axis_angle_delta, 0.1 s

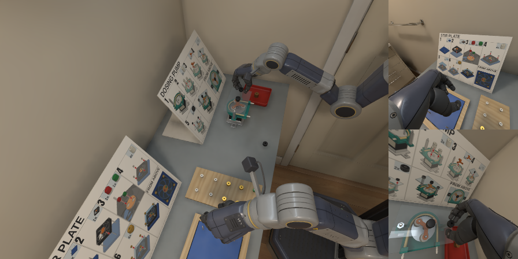R 569 -260 934, -1 0 -100, 90 -44 -1, 23, tips 16 28 125, 24 66 125, 6 65 125, -10 41 63, -22 40 57. L 497 284 1017, 37 -31 -88, -64 -77 0, 15, tips 15 -26 124, 15 -68 125, 6 -43 74, -10 -40 66, -21 -39 59. Base. Camera 422 451 1635, 30 -51 -81, -92 -38 -9

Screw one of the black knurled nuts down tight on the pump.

right position: 0.0 -0.1 -0.1; rotation: 0.00 0.00 1.00 26.0; gripper: 2.2; thumb: 0.0 0.0 0.0; index: 0.0 -0.1 0.0; middle: 0.0 -0.1 0.0; ring: 0.0 0.0 0.1; little: 0.0 0.0 0.1
left position: 0.0 0.0 0.0; gripper: 1.5; thumb: 0.0 0.0 0.0; index: 0.0 0.1 0.0; middle: 0.0 0.0 0.0; ring: 0.0 0.0 0.0; little: 0.0 0.0 0.0
base: 0.0 0.0 0.0
